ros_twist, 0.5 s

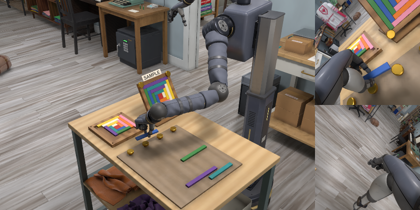R 438 55 391, 0 0 -100, 100 0 0, 96, tips 15 -12 123, 21 106 124, 4 106 125, -13 107 122, -28 104 102. L 133 680 68, 9 -3 -100, -96 25 -9, 7, tips 15 -31 125, 16 -62 126, 6 -44 72, -10 -41 63, -22 -39 57. Base. Camera -774 1639 992, 57 -65 -51, -76 -65 -2

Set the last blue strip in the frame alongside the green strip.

right_twist: {linear: {x: 0.000, y: 0.000, z: 0.000}, angular: {x: 0.00, y: 0.00, z: 0.00}}
right_gripper: {position: 0.096}
right_thumb: {thumb_x: 0.000, thumb_y: 0.000, thumb_z: 0.000}
right_index: {index_x: 0.000, index_y: 0.000, index_z: 0.000}
right_middle: {middle_x: 0.000, middle_y: 0.000, middle_z: 0.000}
right_ring: {ring_x: 0.000, ring_y: 0.000, ring_z: 0.000}
right_little: {little_x: 0.000, little_y: 0.000, little_z: 0.000}
left_twist: {linear: {x: 0.246, y: 0.015, z: -0.015}, angular: {x: -0.03, y: -0.18, z: 0.18}}
left_gripper: {position: 0.005}
left_thumb: {thumb_x: 0.002, thumb_y: 0.002, thumb_z: -0.001}
left_index: {index_x: 0.000, index_y: 0.000, index_z: 0.000}
left_middle: {middle_x: 0.000, middle_y: 0.000, middle_z: 0.000}
left_ring: {ring_x: 0.000, ring_y: 0.000, ring_z: 0.000}
left_little: {little_x: 0.000, little_y: 0.000, little_z: 0.000}
cmd_vel: {linear: {x: 0.000, y: 0.000}, angular: {z: 0.000}}
